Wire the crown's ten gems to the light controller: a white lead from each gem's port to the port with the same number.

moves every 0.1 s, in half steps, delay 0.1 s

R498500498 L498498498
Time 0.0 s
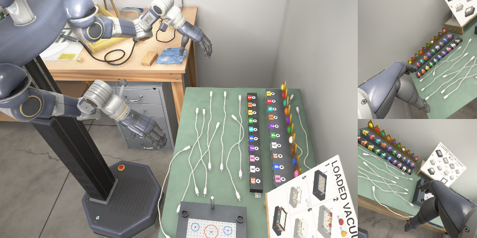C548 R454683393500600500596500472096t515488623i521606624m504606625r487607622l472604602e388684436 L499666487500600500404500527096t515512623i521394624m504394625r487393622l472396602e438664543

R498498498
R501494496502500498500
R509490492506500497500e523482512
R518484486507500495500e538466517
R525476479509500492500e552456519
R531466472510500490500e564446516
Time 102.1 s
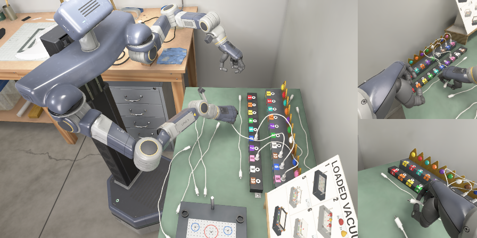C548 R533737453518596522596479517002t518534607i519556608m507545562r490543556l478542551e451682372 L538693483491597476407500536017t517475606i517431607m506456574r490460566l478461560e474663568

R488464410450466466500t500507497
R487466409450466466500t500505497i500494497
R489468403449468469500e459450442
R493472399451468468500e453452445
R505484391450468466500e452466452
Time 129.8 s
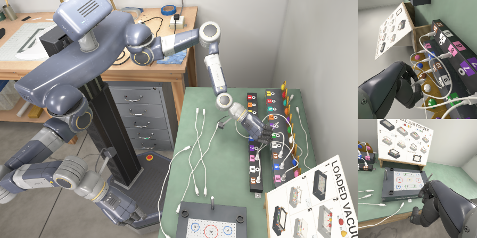C548 R447693333517597520575500434017t517525607i517569608m506544574r490540566l479540559e344672350 L575726417589545503494506600000t519465606i519445608m506455563r490457556l478458551e517663508

L547540497t501493496i502508495
L527536496499500498500t501491495i502509494
L513522498t500493496i501509495
L503512501t499495498i500507497e500510491
L498504501
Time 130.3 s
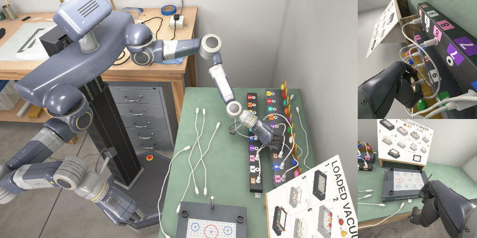C548 R447693333517597520575500434017t517525607i517569608m506544574r490540566l479540559e344672350 L583734417591542502494507600000t518465606i519444608m506455563r490457556l478458551e517673507

L498502501
hold
hold
hold
hold
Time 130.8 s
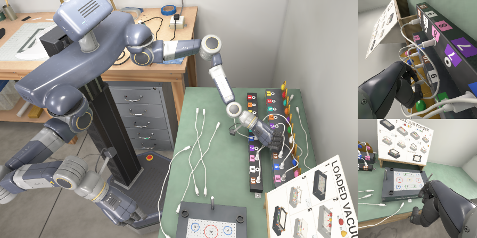C548 R447693333517597520575500434017t517525607i517569608m506544574r490540566l479540559e344672350 L583735416591542502494507600001t518466606i519445608m506455563r490457556l478458551e517673506

hold
hold
hold
hold
hold
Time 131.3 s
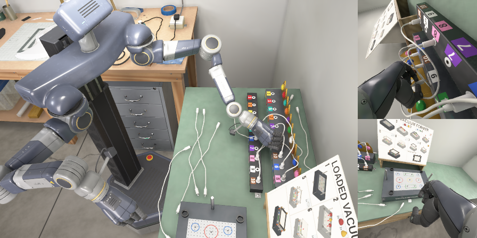C548 R447693333517597520575500434017t517525607i517569608m506544574r490540566l479540559e344672350 L583735416591542502494507600001t518466606i519445608m506455563r490457556l478458551e517673506

L502500504
L505502506
L505502506
L502502504
L498504501
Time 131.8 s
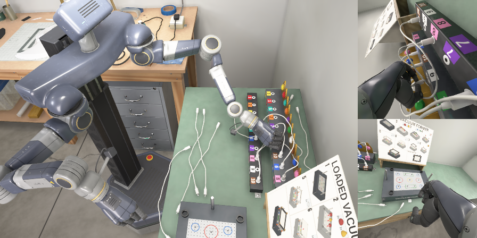C548 R447693333517597520575500434017t517525607i517569608m506544574r490540566l479540559e344672350 L584735417591542502494507600001t518466606i519445608m506455563r490457556l478458551e517674507

L498504501
L498504501
L499504503
L499504503
L499504503
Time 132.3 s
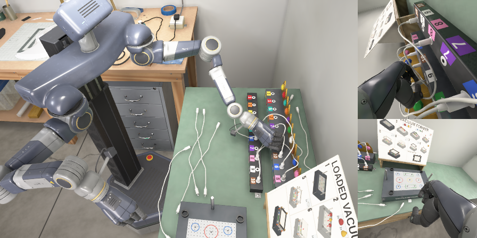C548 R447693333517597520575500434017t517525607i517569608m506544574r490540566l479540559e344672350 L584737417591542502494507600001t517466606i519445608m506455563r490457556l478458551e517675507

L498504501t501494497
Lt501492497i502509496
Lt501491496i502510495
Lt502490495i502511494
Lt502487493i502514491
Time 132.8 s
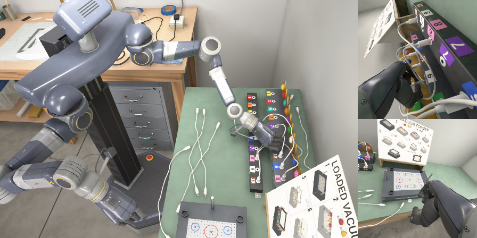C548 R447693333517597520575500434017t517525607i517569608m506544574r490540566l479540559e344672349 L584737417591542502494507600000t517466606i519445609m506455563r490457556l478458551e517676506

L496502502t503481489i504519487
L494504501t503480488i504519486
L494508501
L496512500
L496516502
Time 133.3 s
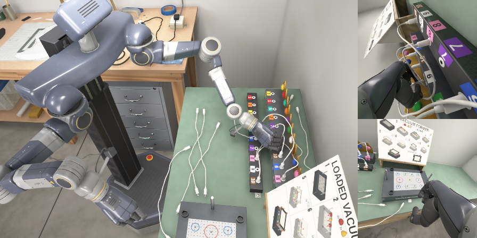C548 R447693333517597520575500434017t517525607i517569608m506544574r490540566l479540559e344672349 L584737417591542503494507600000t517465606i519445609m506455563r490457556l478458551e516676506

L495520503
L495524504
L497526504
L497522504
L495518504
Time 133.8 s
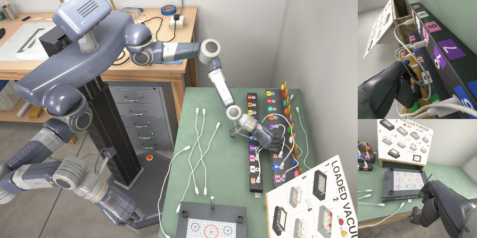C548 R446693333517597520575500434017t517525607i517569608m506544574r490540566l479540559e345672349 L584739417591541502494507600000t515465606i518445609m506455563r490457556l478458551e516679506

L496510502
L496504502
L496502502
L496502502500500500500
hold
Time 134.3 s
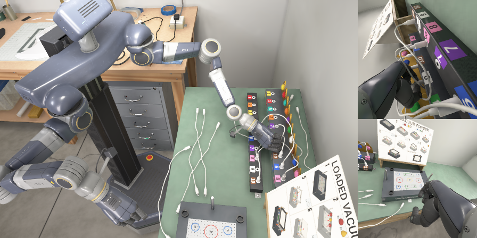C548 R447693333517597520575500434017t517525607i517569608m506544574r490540566l479540559e345672349 L584739417591542503494507600000t516465606i519445609m506455563r490457556l478458551e516678506

hold
L496500502
L496498502t503487493i503512491m500500502r500501502l500500501
Lt502499499i500498497m500501507r500502506l500501503
L496498502t501506499i499487499m500500507l501502507
L496496502t500509500i498486499m500500505e501492497
L494492501t500511500i498488500m500500502r500500502
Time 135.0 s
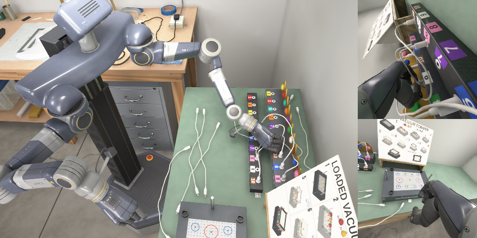C548 R447693333517597520575500434017t517525607i517569608m506544574r490540566l479540559e344672350 L583739417591542503494507600006t517468606i518438607m506456569r490459561l479460556e516677506

L485488501t500506501i499494500m500501505r500500502l500500502
L473486500r500500502
L461478501i500500501m500500503r500500502l500500501
L450472502t500499500i500501500r500500502
L447466501r500500502
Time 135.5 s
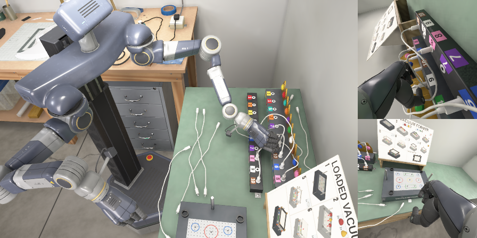C548 R447693333517597520575500434017t517525607i517569608m506544574r490540566l479540559e344672350 L576735416591542502494507600018t517476607i517429608m506457574r490459564l479461559e517673508

L448462503i500501500e502468508
L443460512496498500500e500470518
L435456522490496503500e497476526
L423446533487488504500e496480529
L413438540484478508500e497484526
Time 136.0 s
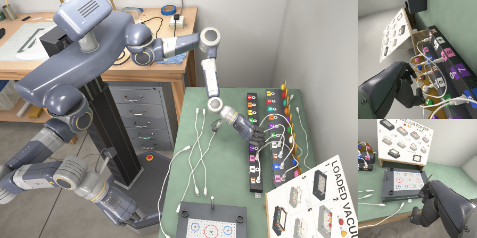C548 R447693333517597520575500434017t517525607i517569608m506544574r490540566l479540559e344672350 L560724419590543502492512599016t517475606i517431608m506457574r490459566l479461559e516665514

Re504498498 L414434553479470517500e495486527
Re504498498 L428436566476464525500e492486535
Re504500498 L453446578476460534500e486490549
Re504500498 L477456586475460541500e477490567
L493462590473462544500e466490581
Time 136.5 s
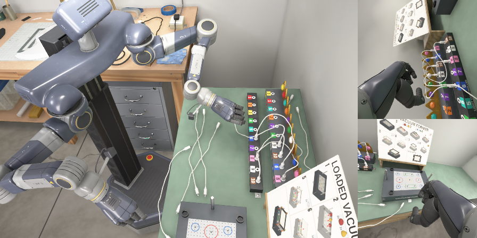C548 R447693333517597520575500434017t517525607i517569608m506544574r490540566l479540559e344672350 L541709437575564517459525588016t517475606i517431608m506457574r490459566l479461559e513662527

L499466589469464546500e455494591
L501466589465468548500
L501468589464472551500
L500468591461474552500
L500470591456474552500
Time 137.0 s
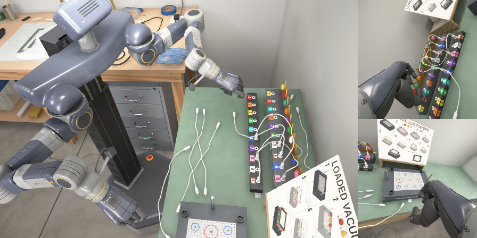C548 R447693333517597520575500434017t517525607i517569608m506544574r490540566l479540559e344672350 L540701460533594509425521562016t517475606i517431608m506457574r490459566l479461559e495664554

L499472589457476550500
L499474585463478547500e428528548
L497476572472478538500e445514533
R503500505 L497480557481482529500e463506520
R519508531502502504500 L496490533490490516500
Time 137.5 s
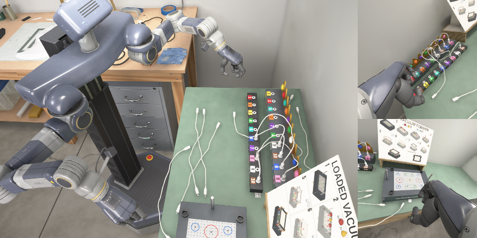C548 R447693334517597519575500434017t517525607i517569608m506544574r490540566l479540559e345671349 L538694481495598479408504539016t517475606i517431608m506457574r490459566l479461559e477670567

R541520562501502506500e536478474
R560526587503500507500e560474462
R566528599504498505500e578476460
R568528605504498505500e588480457
R569530606505498502500e605484460
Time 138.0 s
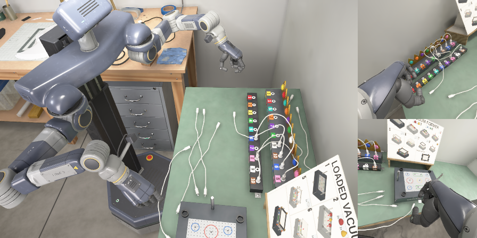C548 R461699354512597522575505434017t517525607i517569608m506544574r490540566l479540559e362666340 L538693484491597476407501536016t517475606i517431608m506457574r490459566l479461559e476671567

R569530606507496501500e618492468
R568530605506494499500e623500478
R568530605507492497500e624506489
R568530605507492497500e623514503 Le502500499
R568530605506490495500e621520512
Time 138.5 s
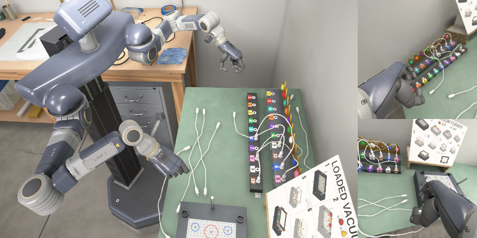C548 R480708383511595529579509439017t517525607i517569608m506544574r490540566l479540559e395666335 L538693484491597476407501536016t517475606i517431608m506457574r490459566l479461559e476671567

R568530605507490492500e615524522
R567532606507488492500e612526535
R567530606506488490500e604528541
R568528605506488490500e597532549
R567532603506488490500e593530559
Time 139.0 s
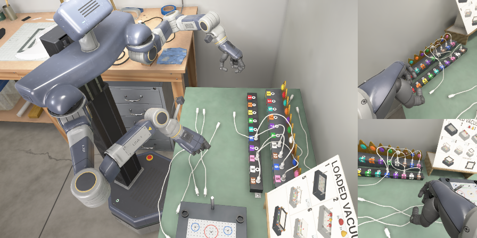C548 R500717412513592536585507448017t517525607i517569608m506544574r490540566l479540559e426673345 L538693484491597476407501536016t517475606i517431608m506457574r490459566l479461559e476671567

R567532603505488491500e587526565
R567530603505488491500e579528571
R567528603506490490500e573526578
R567530603506492490500e567524583
R567532603505492493500e561524590
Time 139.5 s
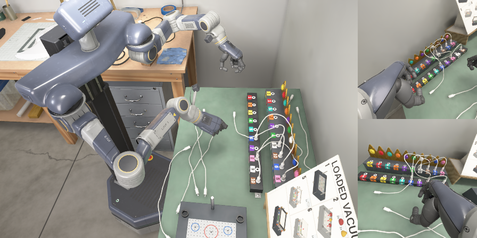C548 R519725441516589542591504458017t517525607i517569608m506544574r490540566l479540559e447679365 L538693484491597476407501536016t517475606i517431608m506457574r490459566l479461559e476671567

R567534603505492493500e552524595
R568542598505494493500e543526599
R562554592504494494500e534530602
R553572577e523532598
R542582560e511536592
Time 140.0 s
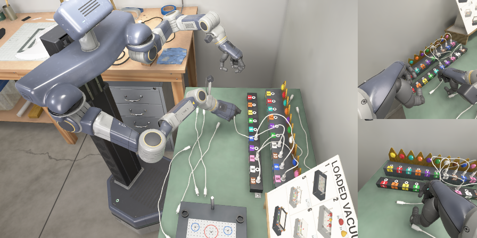C548 R537738468517587546594501465017t517525607i517569608m506544574r490540566l479540559e458686392 L538693484491597476407501536016t517475606i517431608m506457574r490459566l479461559e476671567

R532578542501500497500e503534579
R523562529e499524563
R511536513e498514537
R503512501e498506514
R501500497 L497498499
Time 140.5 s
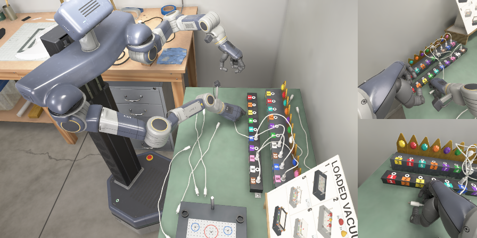C548 R544754478517587546594500465017t517525607i517569608m506544574r490540566l479540559e458692406 L538693484491597476407501536016t517475606i517431608m506457574r490459566l479461559e476671567

hold
hold
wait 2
R496498497
R496496495 L496498495
hold
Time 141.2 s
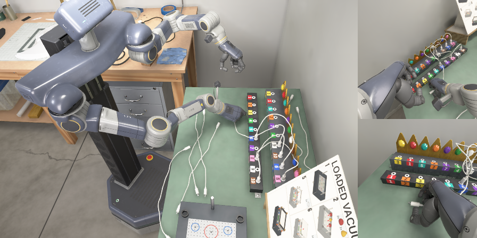C548 R544754478517587546594500465017t517525607i517569608m506544574r490540566l479540559e458692406 L538693484491597476407501536016t517475606i517431608m506457574r490459566l479461559e476671567

R496498497
hold
hold
R498512501t500503499i500497500
R500524500t501504499i501495500
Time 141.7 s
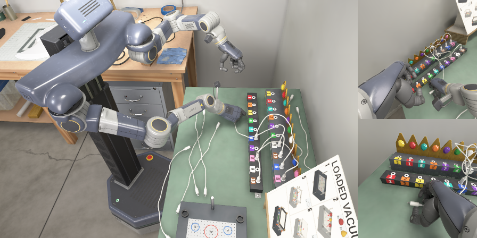C548 R544755477518587546594500465016t517525607i517569608m506544574r490540566l479540559e458692406 L538693483491597476407501536016t517475606i517431608m506457574r490459566l479461559e476671567

R498522501
R498514501t500503500i500495500
Ri500495500
Ri500495500
Rt500502500i501495500
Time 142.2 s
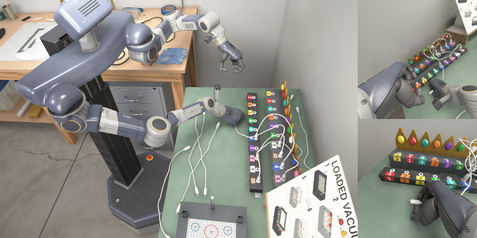C548 R544759478518587546594500465008t518530606i518562608m506544574r490540566l479540559e458694408 L538693483491597476407501536016t517475606i517431608m506457574r490459566l479461559e476671567

Rt500503500i501495500
Rt500504500i501495500
Ri500495500
Rt499500500i499500500
Rt500504498i501495497m500500499r500500499
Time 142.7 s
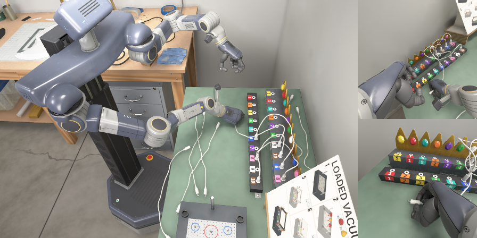C548 R544759478518587546594500465003t518532606i518557608m506544574r490540566l479540559e458694408 L538693483491597476407501536016t517475606i517431608m506457574r490459566l479461559e476671567

R496494500t501509496i502491495m500500497r500500497l500500498
R496484500t501512495i502489494
R497470499t500510495i501491495m500500497r500500497l501500497
R498460496t500506497i501494498m500500497r500500497 L496498500
R497454499t500505498i501496499m500500497l501501498e507476488
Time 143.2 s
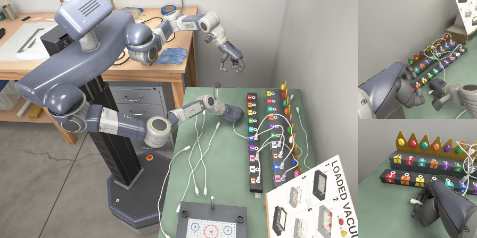C548 R544753477518587546594500465001t518534606i519555607m506544570r490540562l479540556e458692406 L538693483491597476407501536016t517475606i517431608m506457574r490459566l479461559e476671567

R496454500i501495498m500500497r500500497l500501498e508476489
R497460499m500500497l500500498e505482493
R497472499m500500497r500501497l500500498e505486497
R498482501
Rm500500497r500501498l500501498
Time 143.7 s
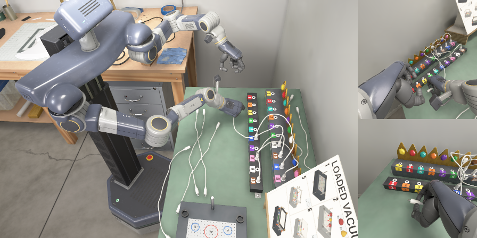C548 R544745477518587546594500465001t518534607i519556608m506544566r490541558l479540553e460687403 L538693484491597476407501536016t517475606i517431608m506457574r490459566l479461559e476671567

hold
hold
R492488475491490495500m500501499r499501499l500501499
R490476452479478488500
R488468435467466483500i501494497
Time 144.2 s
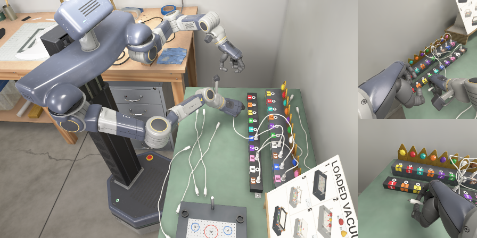C548 R543742472518589541596494472001t518534607i519556608m506545563r490542556l478542551e459686398 L538693484491597476407501536016t517475606i517431608m506457574r490459566l479461559e476671567

R484466430460458477500i501495497r500501499e491466427
R482466426455456475500i501494497e489456427
R482468426454454473500i501495497e487452433
R483470428453454472500e478452431
R482470426455454471500e476450436
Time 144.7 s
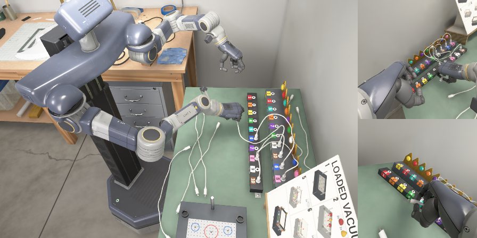C548 R540734452530595511593469521001t518534607i519556608m506545563r490543556l478542551e456674378 L538693484491597476407501536016t517475606i517431608m506457574r490459566l479461559e476671567

R481468425458456469500e468454433
R482470422461458470500
R485474418459462471500
R490482414458466469500
R499494407458468467500
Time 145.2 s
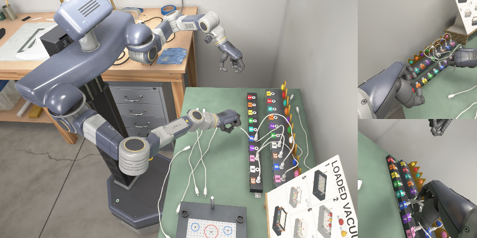C548 R538726429556582491565463566001t518534607i519556608m506545563r490543556l478542551e445666360 L538693483491597476407501536016t517475606i517431608m506457574r490459566l479461559e476671567

R508506403456470468500
R516512399453474467500t500507496i501493496
R518516400453476467500t500506497i501495497
R532522405455480471500t500507496i501494496
R546530416458484478500t501508496i502492496
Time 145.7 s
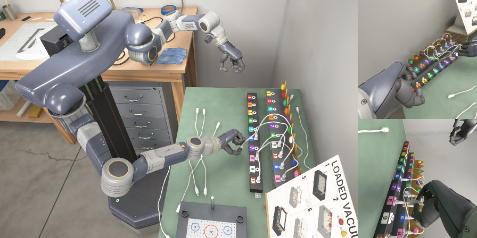C548 R544729402581554477537483591001t518534606i519556607m506545563r490543556l478542551e432678350 L538693483491597476407501536016t517475606i517431608m506457574r490459566l479461559e476671567

R556538446473494486500t500507497i501493497
R558538477488502493500t501505497i501495497
R543538493
R525534497t500507496i501493496
R508524498t500506497i501494497
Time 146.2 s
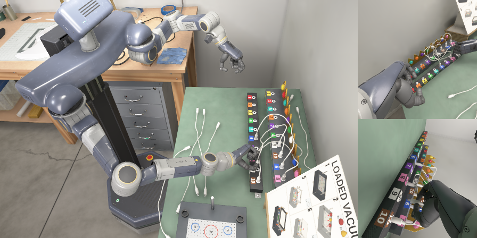C548 R557740394584546472535493594001t518534606i519556607m506545563r490543556l478542551e436692359 L538693484491597476407500536016t517475606i517431608m506457574r490459566l479461559e476671567

R500512500i501494498
R497504499
R498502501
R498500501
hold
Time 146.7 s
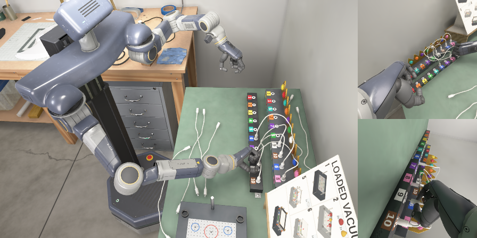C548 R558742394584546472535493594001t518534606i519556608m506545563r490543556l478542551e436694360 L538693484491597476407501536016t517475606i517431608m506457574r490459566l479461559e476671567

hold
R497498499
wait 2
R497500499
R497504499
R497504499
R497504499
R497504499
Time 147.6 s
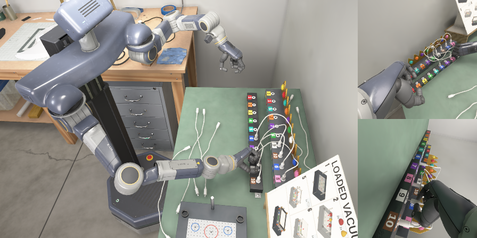C548 R558743393585545472535493593001t518534606i519556608m506545563r490543556l478542551e436696361 L538693483491597476407501536016t517475606i517431608m506457574r490459566l479461559e476671567

R498504501
R498504501
R497504499
R497504499i501493497
Rt501508496i502492496
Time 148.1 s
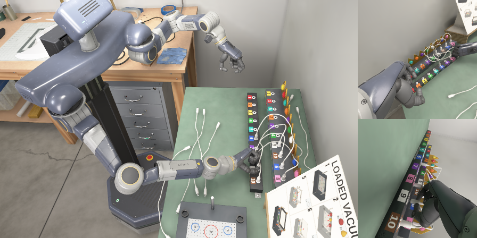C548 R558744394585545472535493594001t518534606i519556608m506545563r490543556l478542551e436697362 L538693484491597476407501536016t517475606i517431608m506457574r490459566l479461559e476671567

Rt501509496i502491496
Rt501510495i502490495
Rt501511494i501489494
Rt501513493i501488493
hold
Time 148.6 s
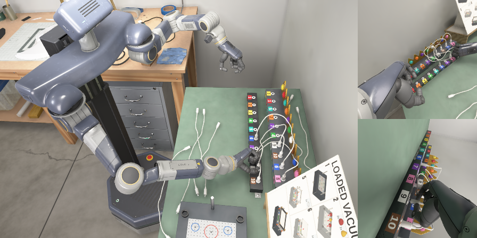C548 R558744394585546472535493594001t518534607i521555608m506545563r490543556l478542551e436697362 L538693484491597476407501536016t517475606i517431608m506457574r490459566l479461559e476671567

hold
hold
R497502493
R496502491t502518490i501483489
R496506491t503520488i502482487
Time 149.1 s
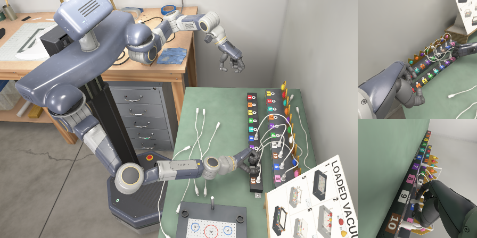C548 R558744394585546472534493594001t517535607i520556608m506545563r490543556l478542551e436697362 L538693484491597476407501536016t517475606i517431608m506457574r490459566l479461559e476671567

R496510491i502481487
R497514493
R497518493
R497522493i504481487
R496522491
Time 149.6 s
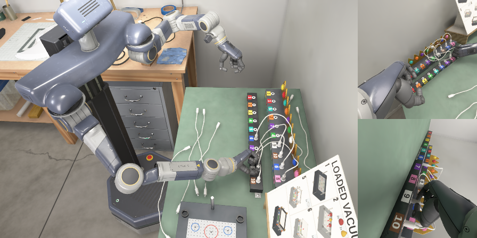C548 R558746393585545472534492594000t516535606i519556608m506545563r490543556l478542551e435699363 L537693484491597476407501536016t517475606i517431608m506457574r490459566l479461559e476671567

hold
R497518493 L500500496501500502500
R497510493
R497502495
hold
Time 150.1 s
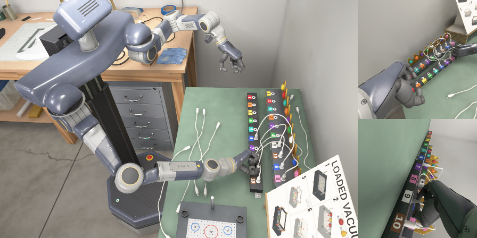C548 R558746393585546472534493594000t516536606i519556608m506545563r490543556l478542551e436699363 L538693483490597476407500536016t517475606i517431608m506457574r490459566l479461559e477671567

R497502495
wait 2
R497500495
Rt503512494i503488492m500500502r500499502l500499501 L497498499
R497498495t501500498i500502497m500500506r500498506l501499503
Rt500493500i498512499m500499510r500497507l501498507
